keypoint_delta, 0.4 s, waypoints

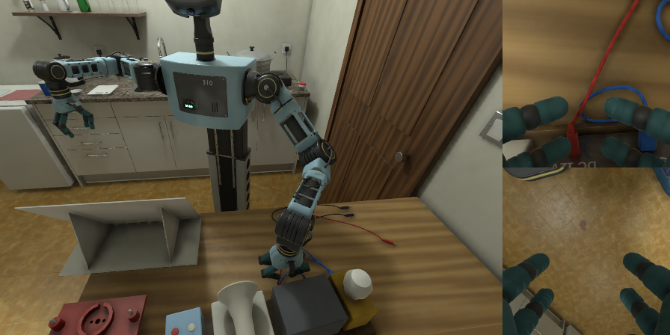R -686 437 809, -1 100 0, -49 0 -87, 64, tips 19 -40 131, 19 40 131, -19 40 131, -19 -39 131. L 99 640 334, -1 100 5, 99 0 15, 25, tips 19 20 109, 19 -21 109, -19 -20 109, -19 20 109. Base. Camera 697, 1 61 79, 100 -2 0

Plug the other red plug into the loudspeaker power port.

R501500500502499505497499497t500500500i500500500m500501500r500500500 L658457571497500495518499464t500500500i500501500m500500500r500499500 B500500500
